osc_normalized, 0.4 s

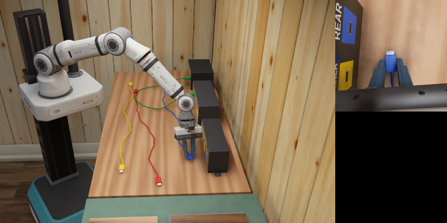R 697 335 18, 31 -13 -94, -37 -93 0, 20. Base. Camera 1619 -412 935, -71 49 -51, 57 82 0

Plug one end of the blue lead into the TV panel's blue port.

[-0.025, -0.045, 0.212, 0.004, 0.012, 0.354, 1.00, 0.000, 0.000, 0.000]
